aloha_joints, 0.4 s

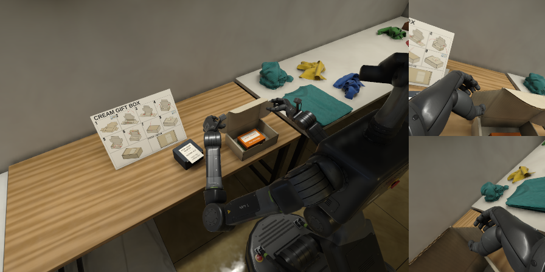R joints 6 4 -16 123 -25 -56 101, 524 -143 181, 80 49 -35, 54 -84 5, 36, tips 15 21 124, 21 73 125, 4 72 125, -13 73 122, -27 75 109. L joints 29 39 -24 105 50 -43 63, 561 154 181, 26 -80 -54, -96 -25 -8, 36, tips 15 -21 124, 21 -73 125, 4 -72 125, -13 -73 122, -27 -75 109. Torso joints 296. Base. Camera -129 617 943, 61 -33 -72, -51 -86 -4
[0.500, 0.686, -0.426, 1.837, 0.878, -0.743, 1.101, 0.38, 0.015, -0.021, 0.124, 0.021, -0.073, 0.125, 0.004, -0.072, 0.125, -0.013, -0.073, 0.122, -0.027, -0.075, 0.109, 0.112, 0.066, -0.285, 2.141, -0.443, -0.976, 1.764, 0.38, 0.015, 0.021, 0.124, 0.021, 0.073, 0.125, 0.004, 0.072, 0.125, -0.013, 0.073, 0.122, -0.027, 0.075, 0.109, 0.296, 0.000, 0.000, 0.000]

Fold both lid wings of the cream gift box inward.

[0.500, 0.682, -0.427, 1.840, 0.871, -0.746, 1.106, 0.38, 0.015, -0.021, 0.124, 0.021, -0.073, 0.125, 0.004, -0.073, 0.125, -0.013, -0.073, 0.122, -0.027, -0.075, 0.109, 0.113, 0.068, -0.282, 2.142, -0.438, -0.975, 1.761, 0.38, 0.015, 0.021, 0.124, 0.021, 0.073, 0.125, 0.004, 0.073, 0.125, -0.013, 0.073, 0.122, -0.027, 0.075, 0.109, 0.296, 0.000, 0.000, 0.000]
